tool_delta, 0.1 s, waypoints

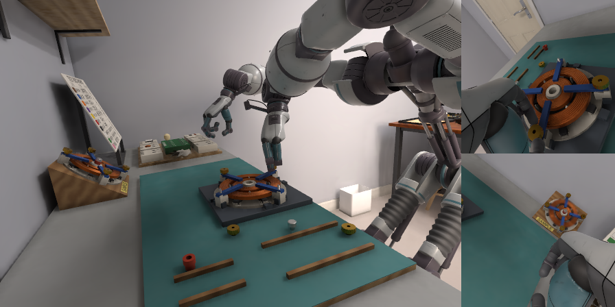R -67 192 1050, 0 100 -1, -88 0 -48, 17, tips 24 32 133, 26 85 135, 9 55 92. L 104 245 738, 0 100 1, 17 -1 99, 13, tips 24 -34 133, 26 -82 136, 9 -54 93. Base. Camera 313, -2 25 97, 100 9 0

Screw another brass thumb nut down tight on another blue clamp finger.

R502501499500500501501t499500500i500500500m500500499 L499499499501499492499t500500500m500500500 B500500500
